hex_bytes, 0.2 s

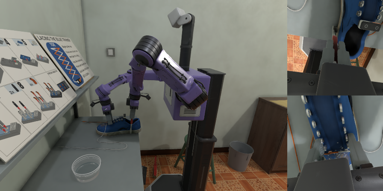R -212 484 914, 17 99 3, 15 0 -99, 48. L -63 426 873, -13 99 7, -11 -8 99, 9. Base. Camera 567, 1 31 95, 100 -2 0

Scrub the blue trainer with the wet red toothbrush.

8008008008008008009AD6EE81A7E9830827654FFF800800800
